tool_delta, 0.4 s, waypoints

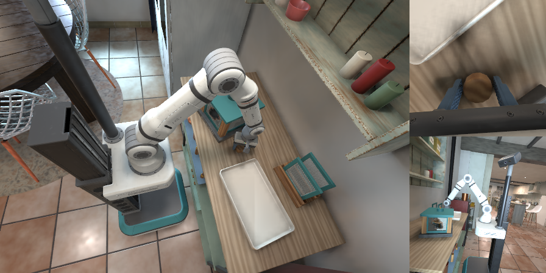R 299 861 448, -1 100 0, -99 -1 15, 53. Base. Camera 880, 11 86 51, 99 -13 0

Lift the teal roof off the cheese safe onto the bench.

R500500483500500500531
